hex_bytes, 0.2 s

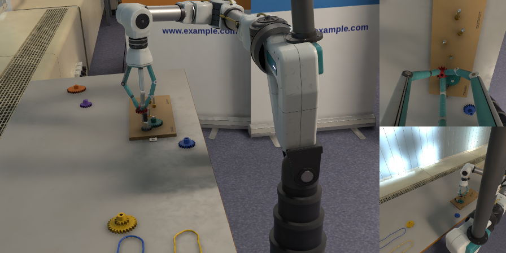R -192 651 1572, -4 100 1, 94 4 -33, 11, tips 0 -13 198, 9 5 198, -10 6 198. Base. Camera 720, -2 42 91, 100 5 0

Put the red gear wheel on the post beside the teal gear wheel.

7FC7FD8177C68037FEEFD800800800800800800800800800800800800
